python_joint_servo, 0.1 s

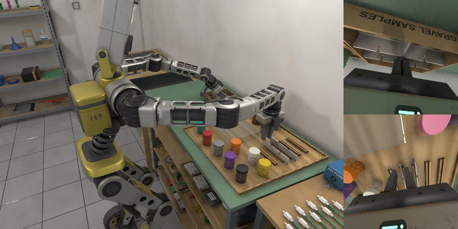R joints 91 41 -97 54 -86 85 -71, 572 -357 63, 0 0 -100, 99 -11 0, 21. L joints 87 12 -106 52 -105 45 -140, 691 74 35, 58 -12 -81, 20 98 0, 2. Torso joints 342. Base. Camera -177 -917 705, 40 76 -51, 87 -49 -5
right.servo_j([1.580, 0.712, -1.689, 0.940, -1.498, 1.487, -1.241])
right.gripper.move(0.021)
left.servo_j([1.519, 0.202, -1.849, 0.908, -1.836, 0.783, -2.435])
left.gripper.move(0.002)
torso.move(0.342)
base.move(0.000, 0.000, 0.000)

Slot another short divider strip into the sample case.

right.servo_j([1.540, 0.706, -1.691, 0.929, -1.504, 1.446, -1.245])
left.servo_j([1.516, 0.202, -1.851, 0.908, -1.839, 0.780, -2.432])
left.gripper.move(0.000)
